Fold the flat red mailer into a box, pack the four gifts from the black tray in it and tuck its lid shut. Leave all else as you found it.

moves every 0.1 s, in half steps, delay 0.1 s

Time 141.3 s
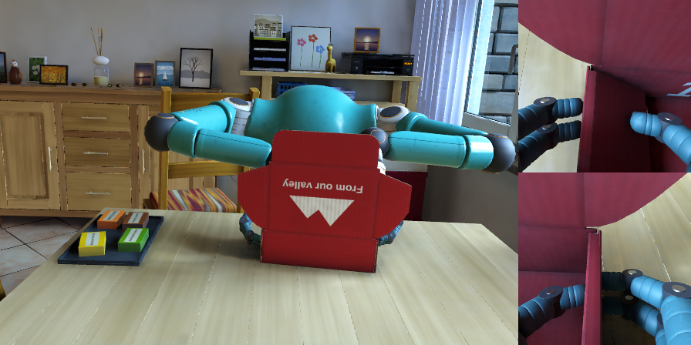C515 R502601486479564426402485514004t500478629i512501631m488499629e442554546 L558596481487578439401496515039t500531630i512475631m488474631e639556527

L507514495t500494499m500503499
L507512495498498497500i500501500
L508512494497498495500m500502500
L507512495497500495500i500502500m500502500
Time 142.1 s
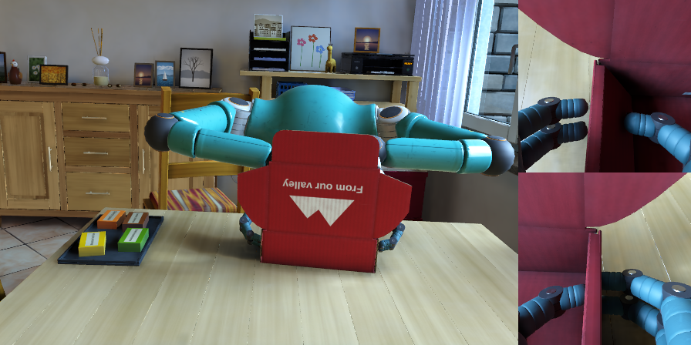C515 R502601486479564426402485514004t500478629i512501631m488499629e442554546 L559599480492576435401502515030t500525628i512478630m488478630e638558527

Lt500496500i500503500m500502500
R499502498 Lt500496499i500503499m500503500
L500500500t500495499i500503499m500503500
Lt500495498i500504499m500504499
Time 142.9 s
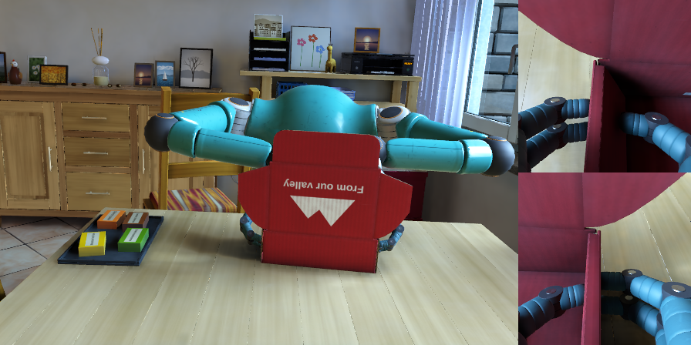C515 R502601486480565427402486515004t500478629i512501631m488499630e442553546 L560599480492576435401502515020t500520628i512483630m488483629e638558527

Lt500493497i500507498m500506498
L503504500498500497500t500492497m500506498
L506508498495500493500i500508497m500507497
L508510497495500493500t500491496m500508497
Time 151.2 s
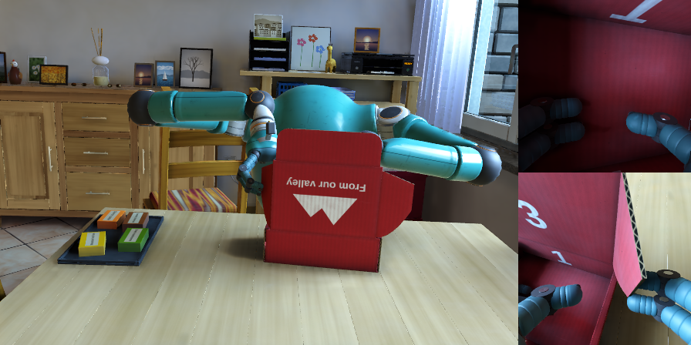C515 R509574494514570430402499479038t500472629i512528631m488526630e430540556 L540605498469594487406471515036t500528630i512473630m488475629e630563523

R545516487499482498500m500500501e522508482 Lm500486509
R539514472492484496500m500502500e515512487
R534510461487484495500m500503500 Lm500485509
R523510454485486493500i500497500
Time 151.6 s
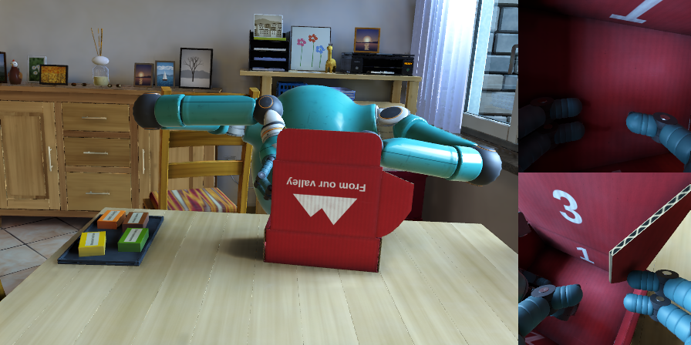C515 R520577491524569431406499466037t500472629i512527630m488525631e434543551 L540605498469594487406471515037t500528630i512473630m488475630e630563523

R518508450487488495500 Lm500484508
R513504449489490495500
R509502454
Ri500501500 Lm500483508
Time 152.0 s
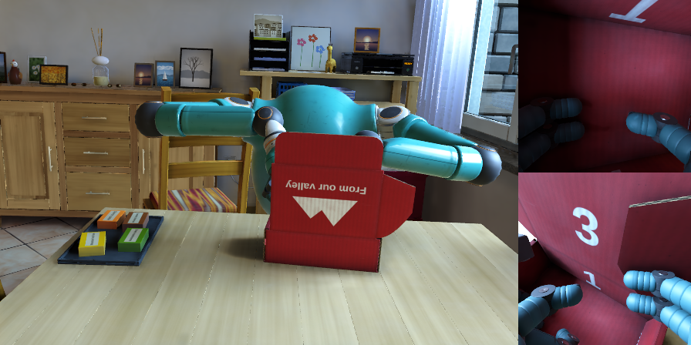C515 R523578482532562428409499459036t500472629i512524630m488527631e435547550 L540605498469594487406471515037t500528630i512473630m488475630e630563523

R503498498503500500500
R501490529511504505500i500502501 Lm500482508
R498482556517508507500
R497478571521512509500i500502501
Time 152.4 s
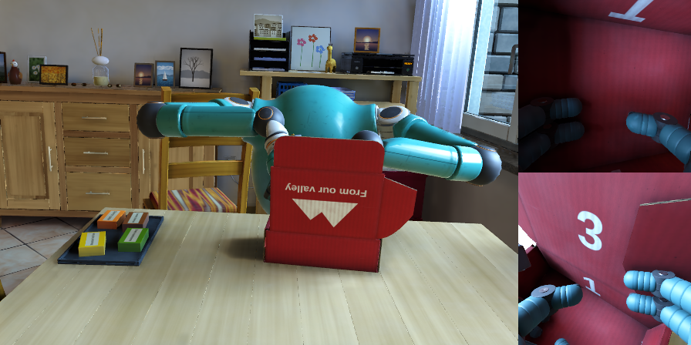C515 R524577482531564430409499459037t500472629i512525630m488527631e437546549 L540605498469594487406471515037t500528630i512473630m488475630e630563523

R493480573521516509500i500502501e512454496
R485486565520522508500 Lm500482508
R469494549517526507500
R450500533512526503500i500500499
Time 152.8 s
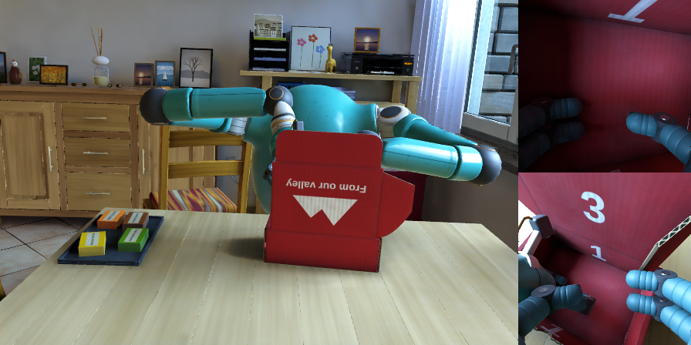C515 R522573497519575436405499470038t500472629i512527631m488527631e438537549 L540605498468594487406470515037t500528630i512473630m488474630e630563523

R439502521506522501500 Lm500481508
R458502510503514500500
R484502502
R500502497
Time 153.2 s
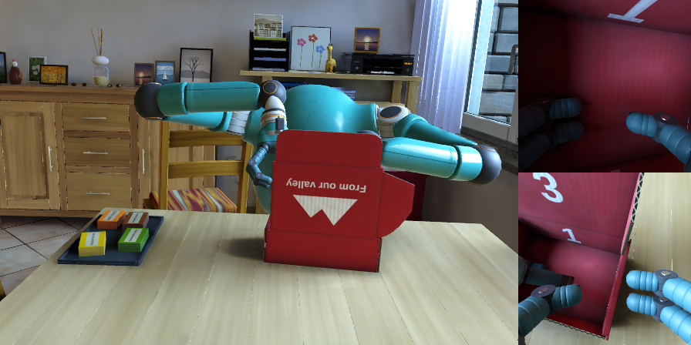C515 R512573503509578438401499485038t500472629i512527630m488527631e434535553 L540605498469594487406471515037t500528630i512473630m488474630e630563523

hold
L502524503
R500506497500506497500 L506504505497498502500
R503510498500512497500 L512478506493496500500
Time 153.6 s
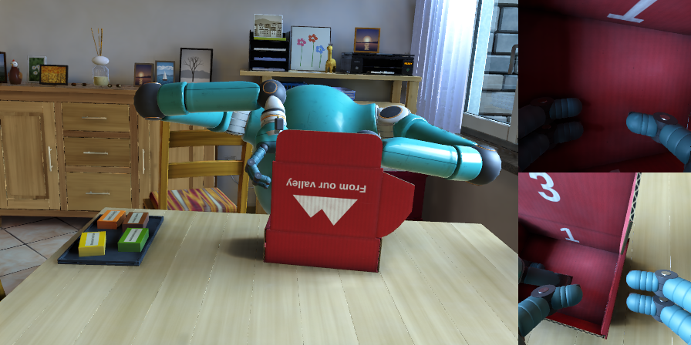C515 R512573503508579439401499486038t500472629i512527630m488527631e434535553 L540605498469594487406470515037t500528630i512473630m488474630e630563523

R506514498502516496500 L519450506483494497500
R505514497503520493500 L523430505478494496500m500494501
R503516498503522493500 L528428505473494493500m500511495
R504518499504522495500 L533438501469494490500m500515493
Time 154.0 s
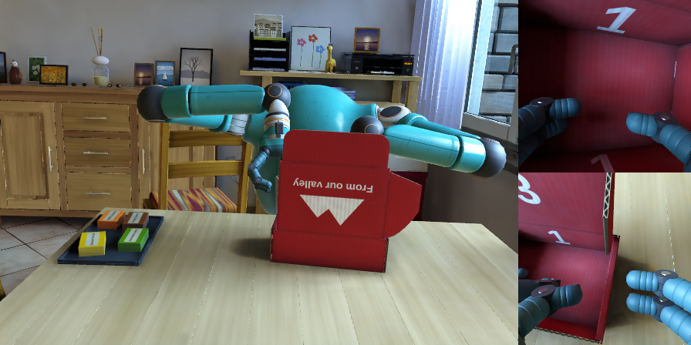C515 R512575502504579439400503497038t500472629i512527630m488527631e437537551 L543595499471593477404474514046t500528629i512473630m488457638e632557523

R513520498505520494500 L544450496469494490500m500513494
R522522497509516491500 L556462489469494490500
R541526495517508486500e526512481 L566472480467496489500
R555532495523502481500 L572478473467500489500
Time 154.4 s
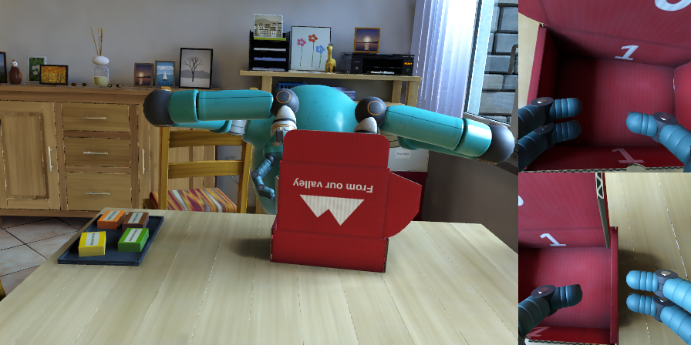C515 R516580502500583444401509513038t500472629i512527630m488527631e443540546 L555583497481585451402486515038t500528630i512473630m488472631e641549528

R559540493529498479500 L569480466470506492500
R552550490531494478500 L560480460474512494500
R541560488529492479500 L548478453478518496500
R529564489527492479500 L537476449482524498500
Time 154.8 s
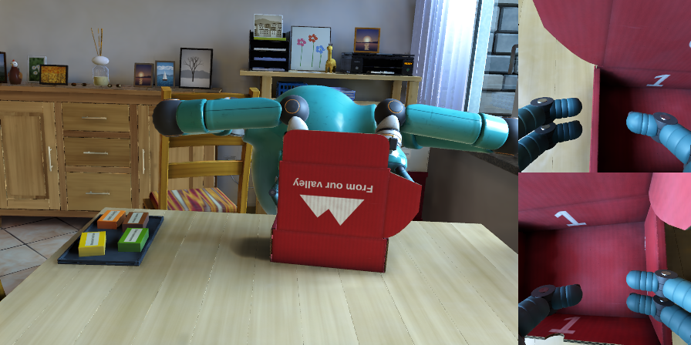C515 R528590500515592463403521514038t500472629i512527630m488527631e449548542 L569579489482574436403496523038t500528630i512473630m488473630e654546538

R519562492520494483500 L529480455486524498500
R510556493513496488500 L522484465489520498500
R505544497510498493500 L513490481
R502534499505498497500 L505498494497504500500e507490510
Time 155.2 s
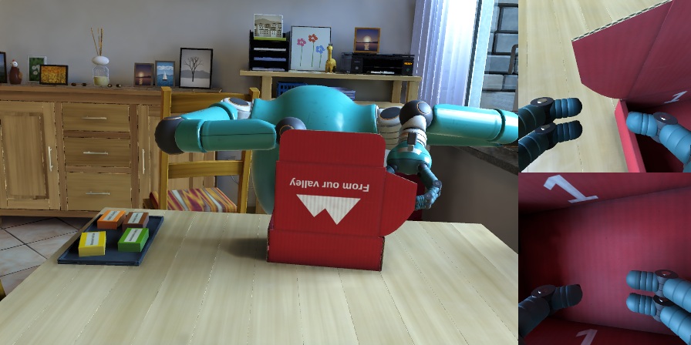C515 R532603499526594477405530514038t500472629i512527630m488527631e449557542 L574574480472568432407500538038t500528630i512473630m488473630e660543545

R500526500
R498522501
hold
R501520502m500504504
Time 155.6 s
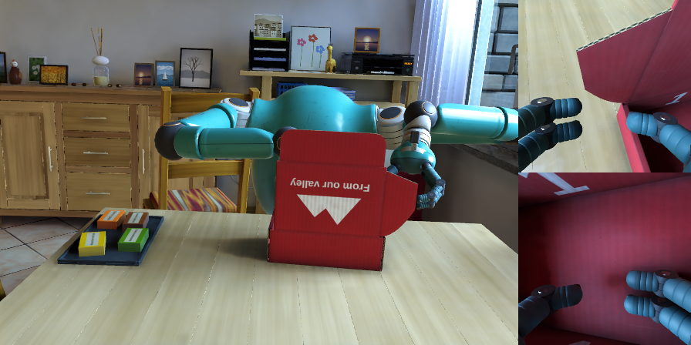C515 R532606499526594478405530513036t500472629i512527630m488524628e449558542 L574574480472567432408501539038t500528630i512473630m488473630e660542546

hold
Rm500505505
hold
Rm500506506
L500500486497502502500
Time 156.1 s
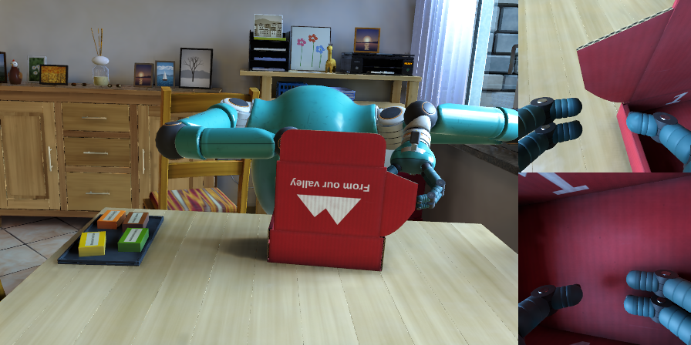C515 R532606499526594478405529513036t500472629i512527630m488524628e449558542 L574574480472568432408501539038t500528630i512473630m488473630e660542546

Rm500507507 L502500464492510506500
Rm500508507 L497500458489512505500
L482498468492510503500
Rm500509507 L473500493497506502500
